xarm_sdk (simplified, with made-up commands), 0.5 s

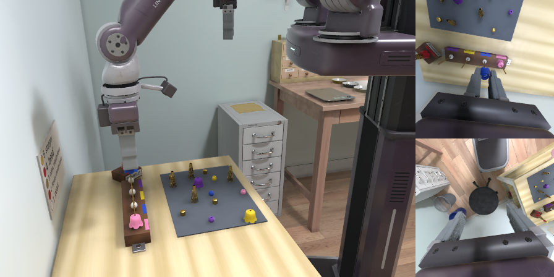R 322 -138 330, 0 0 -100, 0 100 0, 94. L 497 384 141, 0 0 -100, -31 95 0, 21. Base. Camera 285 980 431, 9 -92 -37, -100 -9 -2
right.set_servo_cartesian([321.9, -137.5, 330.4, -180.0, -0.1, 180.0])
right.set_gripper_position(850)
left.set_servo_cartesian([497.0, 383.7, 141.4, -180.0, -0.3, -161.9])
left.set_gripper_position(186)
base.move(0.0, 0.0, 0.0)

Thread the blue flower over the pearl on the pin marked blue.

right.set_servo_cartesian([321.7, -137.7, 330.5, -180.0, -0.1, 180.0])
left.set_servo_cartesian([499.2, 384.7, 129.7, -180.0, -0.1, -161.9])
left.set_gripper_position(151)
base.move(-0.2, 0.1, 0.0)
